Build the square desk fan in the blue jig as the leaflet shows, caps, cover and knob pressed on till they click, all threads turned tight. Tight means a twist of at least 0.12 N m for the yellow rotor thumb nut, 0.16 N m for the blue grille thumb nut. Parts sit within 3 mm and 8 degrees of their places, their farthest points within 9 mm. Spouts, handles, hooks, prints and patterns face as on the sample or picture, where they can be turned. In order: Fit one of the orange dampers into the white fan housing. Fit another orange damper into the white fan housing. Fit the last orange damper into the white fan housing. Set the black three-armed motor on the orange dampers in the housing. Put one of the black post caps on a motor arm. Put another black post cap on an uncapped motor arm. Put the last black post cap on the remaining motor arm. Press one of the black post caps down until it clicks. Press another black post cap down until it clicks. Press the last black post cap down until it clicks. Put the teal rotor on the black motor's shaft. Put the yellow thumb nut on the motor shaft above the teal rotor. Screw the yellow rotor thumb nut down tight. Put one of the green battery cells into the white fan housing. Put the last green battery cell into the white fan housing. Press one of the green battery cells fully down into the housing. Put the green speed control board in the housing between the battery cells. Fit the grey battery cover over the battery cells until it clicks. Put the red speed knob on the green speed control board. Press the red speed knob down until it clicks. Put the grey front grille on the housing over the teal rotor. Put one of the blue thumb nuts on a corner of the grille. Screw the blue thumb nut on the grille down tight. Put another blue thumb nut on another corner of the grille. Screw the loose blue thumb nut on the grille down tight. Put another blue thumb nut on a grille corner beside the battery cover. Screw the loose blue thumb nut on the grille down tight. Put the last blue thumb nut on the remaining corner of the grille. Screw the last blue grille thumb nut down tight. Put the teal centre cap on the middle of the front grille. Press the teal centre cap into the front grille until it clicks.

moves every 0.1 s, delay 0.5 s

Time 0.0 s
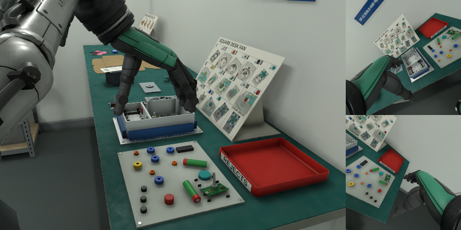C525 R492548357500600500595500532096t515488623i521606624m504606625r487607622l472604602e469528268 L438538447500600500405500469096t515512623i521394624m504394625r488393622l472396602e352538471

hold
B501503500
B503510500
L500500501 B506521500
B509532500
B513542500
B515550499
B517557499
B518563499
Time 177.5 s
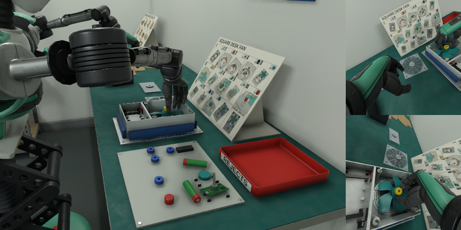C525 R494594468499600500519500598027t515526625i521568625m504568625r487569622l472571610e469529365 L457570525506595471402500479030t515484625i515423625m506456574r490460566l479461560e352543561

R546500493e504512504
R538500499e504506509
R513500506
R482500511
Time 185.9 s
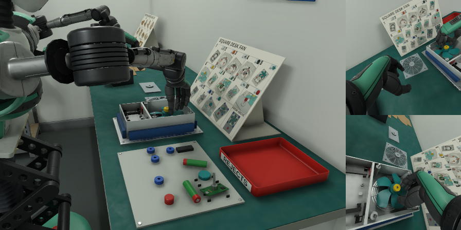C525 R502596465499600500519500598027t515526625i521568626m504568625r487569622l472571610e469530364 L457570525506595471402500479030t515484625i515423625m506456574r490460566l479461560e351543561

hold
R487499502
R466499505
R464499503
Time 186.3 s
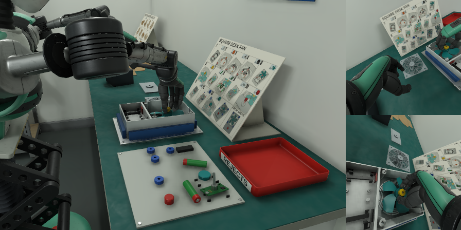C525 R495595467499600500519500598027t515526625i521568625m504568625r487569622l472571610e469527365 L457570525506595471402500479030t515484625i515423625m506456574r490460566l479461560e351543561

R485500496
R516500490e499503493
R541500489
R546500493
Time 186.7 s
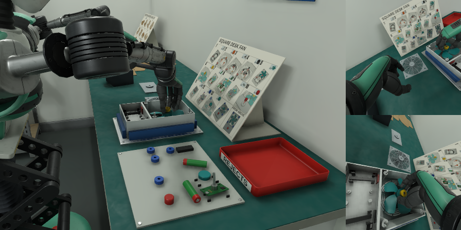C525 R492595468499600500519500598027t515526625i521568625m504568625r487569622l472571610e469527365 L457570525506595471402500479030t515484625i515423625m506456574r490460566l479461560e351543561

R537501499
R514500504
R487499507
R476499506e498490502
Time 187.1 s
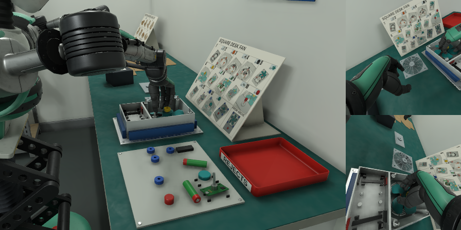C525 R489595466499600500519500598027t515526625i521568625m504568625r487571622l472571610e468525363 L457570525506595471402500479030t515484625i515423625m506456574r490460566l479461560e351543561

R483500503
hold
hold
R501500500
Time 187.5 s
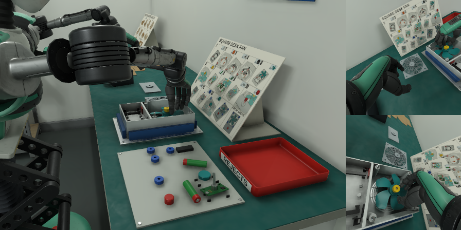C525 R499595467499600500519500598027t515526625i521568625m504568625r487569622l472571610e469529365 L457570525506595471402500479030t515484625i515423625m506456574r490460566l479461560e351543561

hold
hold
R500498500
hold
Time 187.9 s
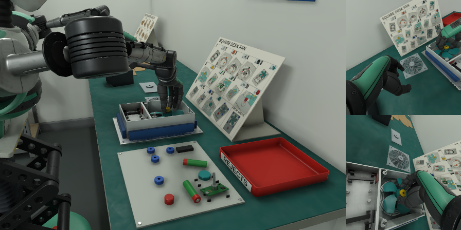C525 R495596467499600500519500598027t515526625i521568625m504568625r487569622l472571610e469527365 L457570525506595471402500479030t515484625i515423625m506456574r490460566l479461560e351542561

hold
hold
R499496500
R499492500500501500500
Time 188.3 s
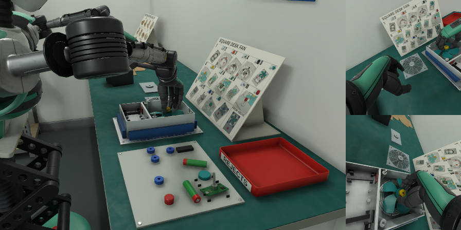C525 R495595468499600500519500598027t515526625i521568625m504568625r487569622l472571610e469527365 L457570525506595471402500479030t515484625i515423625m506456574r490460566l479461560e351542561

R500490499500506500500
R501490499500511500500
R501493498500514500500
R501497499500513500500e495483503
R501500499500508500500
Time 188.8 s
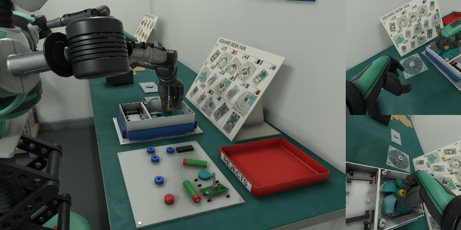C525 R495594468499600500519500598027t515526625i521568625m504568625r487569622l472571610e469526365 L457570525506595471402500479030t515484625i515423625m506456574r490460566l479461560e351542561

hold
hold
hold
hold
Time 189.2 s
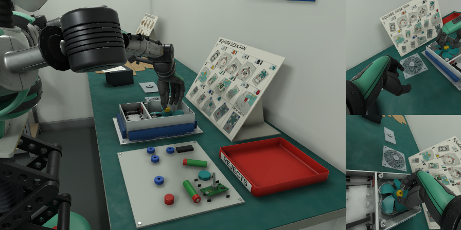C525 R495591467499600500534500594027t515526625i521568625m504568625r487569622l472571610e467521365 L457570525506595471402500479030t515484625i515423625m506456574r490460566l479461560e351542561

hold
hold
hold
R499500499
hold
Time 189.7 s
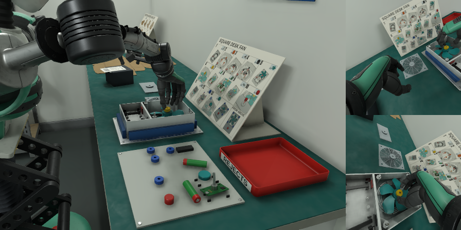C525 R496591467499600500538500592027t515526625i521568625m504568625r487569622l472571610e467520366 L457570525506595471402500479030t515484625i515423625m506456574r490460566l479461560e351543561

R500500500
hold
R500500500t500506500i500495500m500495500r500495500l500494500
R499501499m500490500
Rt500506500i500494500m500495500r500495500l501494499
Rt500506500i500494500m500495500r500494500l501494499
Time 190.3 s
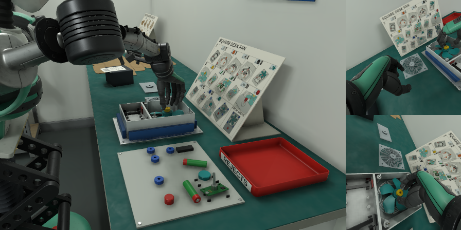C525 R495592467499600500538500592027t515526625i521568625m504568625r487569622l472571610e467520366 L457570525506595471402500479030t515484625i515423625m506456574r490460566l479461560e351543561

Rt500501500i500499500m500499500r500495500
Rt501514495i499493497m500495498l500497500
R500502499t500502500i500498500m500499500
R499506499t501512496i500494498m500497499
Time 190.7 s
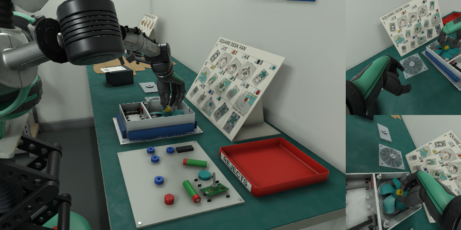C525 R495592467499600500538500592015t515531625i521563626m504560625r487564622l472565609e467520365 L457570525506595471402500479030t515484625i515423625m506456574r490460566l479461560e351543561

R499509499t502519492i500490496m500495498
R499511499t500495501i500501501m500501501
R499511498499508501500i500503502m500503502
R498511497498522501500i500504503e500496505
